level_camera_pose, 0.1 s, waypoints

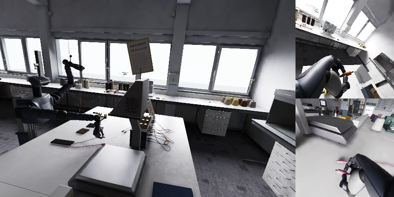R -408 730 1109, 47 88 -4, -7 0 -100, 1, tips 18 34 106, 19 57 108, 7 44 64, -10 42 57, -21 41 52. L -845 88 1678, 87 38 -33, -31 -10 -94, 2, tips 18 -34 106, 19 -56 108, 7 -45 63, -10 -43 56, -22 -42 51. Base. Camera 761, 2 25 97, 100 -7 0
R398682527547588496493500400001t500500500i500500500m500500500r500500500l500500500 L289522670587538467469490406002t500500500i500500500m500500500r500500500l500500500 B500500500

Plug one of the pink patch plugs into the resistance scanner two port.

R398682527547588496493500400000t501503498i500496498l501499500 L289522670587538467469490406000t501495498i500504498l500501500
